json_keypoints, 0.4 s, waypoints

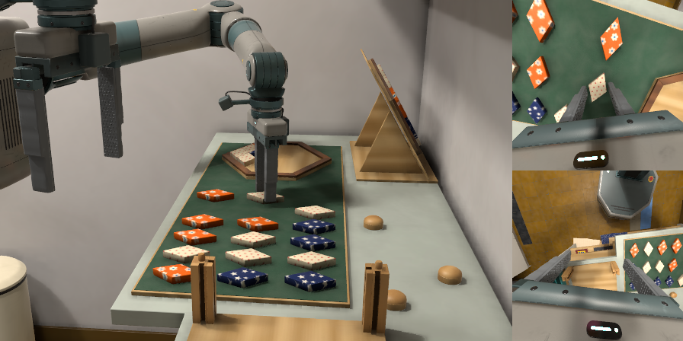R 475 -217 263, 0 0 -100, 0 100 0, 128. L 505 349 32, -1 0 -100, -62 79 0, 52. Base. Camera 940 -812 500, -35 88 -32, 93 37 0
{"right": {"points": [475.2, -217.1, 383.2, 474.8, -291.0, 263.1, 474.8, -143.0, 263.2]}, "left": {"points": [506.2, 348.7, 152.1, 483.3, 377.0, 32.2, 527.6, 320.5, 31.9]}, "base": [0.0, 0.0, 0.000]}

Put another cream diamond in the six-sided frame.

{"right": {"points": [475.3, -217.1, 383.1, 474.7, -291.1, 263.1, 474.8, -143.1, 263.2]}, "left": {"points": [505.3, 348.8, 151.3, 493.6, 362.8, 31.3, 515.6, 334.7, 31.2]}}
